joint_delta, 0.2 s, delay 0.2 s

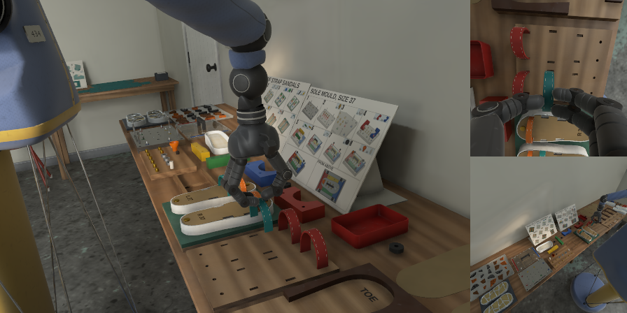R joints 100 52 -119 115 -69 -4 -45, 657 -332 97, 0 -1 -100, -96 -28 0, 12, tips 0 -19 158, 15 15 160, -15 16 160. Torso joints 787. Base. Camera 589 -1138 474, 3 95 -32, 99 -6 -9

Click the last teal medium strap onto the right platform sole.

R488420522543495494622488t500509495i500492496m500492496 T495 B500500500
